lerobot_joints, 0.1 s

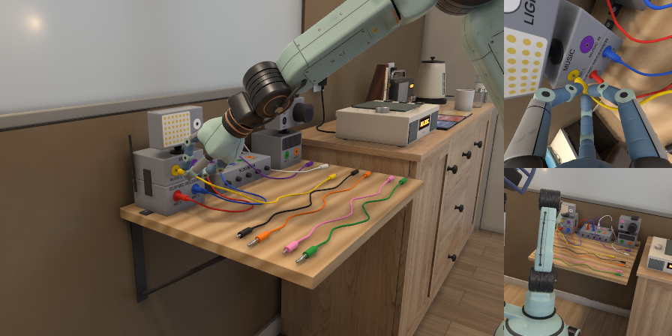R joints -23 10 104 119 -17 75, 613 190 102, 71 8 -70, -71 6 -70, 7, tips 0 -17 146, 9 2 143, -8 2 143. Torso joints 21. Base. Camera 17 776 348, 58 -77 -28, -80 -60 0
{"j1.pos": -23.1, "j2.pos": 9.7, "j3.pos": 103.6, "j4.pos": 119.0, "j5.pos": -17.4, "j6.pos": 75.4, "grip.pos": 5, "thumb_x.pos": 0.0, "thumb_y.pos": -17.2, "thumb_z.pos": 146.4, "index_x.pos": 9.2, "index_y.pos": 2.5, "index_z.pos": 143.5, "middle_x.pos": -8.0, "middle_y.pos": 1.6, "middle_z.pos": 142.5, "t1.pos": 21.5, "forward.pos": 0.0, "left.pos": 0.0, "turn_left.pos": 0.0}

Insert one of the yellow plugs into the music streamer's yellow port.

{"j1.pos": -23.6, "j2.pos": 10.7, "j3.pos": 102.0, "j4.pos": 119.2, "j5.pos": -19.5, "j6.pos": 73.8, "grip.pos": 0, "thumb_x.pos": 0.0, "thumb_y.pos": -17.2, "thumb_z.pos": 146.7, "index_x.pos": 2.3, "index_y.pos": 2.3, "index_z.pos": 140.3, "middle_x.pos": 1.4, "middle_y.pos": -0.3, "middle_z.pos": 137.5, "t1.pos": 21.5, "forward.pos": 0.2, "left.pos": 0.0, "turn_left.pos": 0.0}
